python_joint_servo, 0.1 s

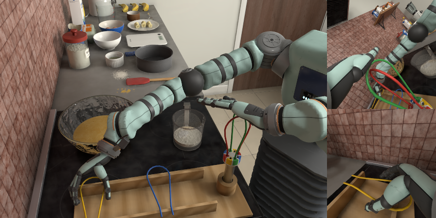R joints 77 35 -47 37 81 -40 64, 792 -202 47, 32 64 -70, 89 -45 -1, 65, tips 12 1 105, 18 79 106, 3 77 105. L joints 79 41 -38 104 101 -63 20, 492 -51 224, 14 -45 -88, -28 84 -47, 24, tips 47 -87 62, 22 -118 84, 3 -130 85. Torso joints 227. Base. Camera 927 267 657, -49 -64 -59, -79 61 0
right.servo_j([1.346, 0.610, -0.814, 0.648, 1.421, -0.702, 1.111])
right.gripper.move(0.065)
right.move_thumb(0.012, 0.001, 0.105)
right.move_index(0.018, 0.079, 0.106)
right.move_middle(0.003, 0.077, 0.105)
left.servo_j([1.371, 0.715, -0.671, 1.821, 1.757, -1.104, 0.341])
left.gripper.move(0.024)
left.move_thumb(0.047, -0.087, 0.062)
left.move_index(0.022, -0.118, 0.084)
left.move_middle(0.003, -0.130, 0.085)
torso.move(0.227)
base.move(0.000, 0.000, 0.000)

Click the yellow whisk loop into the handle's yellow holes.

right.servo_j([1.349, 0.606, -0.813, 0.638, 1.425, -0.702, 1.103])
right.gripper.move(0.045)
right.move_thumb(0.012, 0.012, 0.105)
right.move_index(0.018, 0.069, 0.106)
right.move_middle(0.003, 0.066, 0.106)
left.servo_j([1.349, 0.703, -0.670, 1.788, 1.760, -1.094, 0.286])
left.move_index(0.023, -0.120, 0.082)
left.move_middle(0.003, -0.131, 0.084)
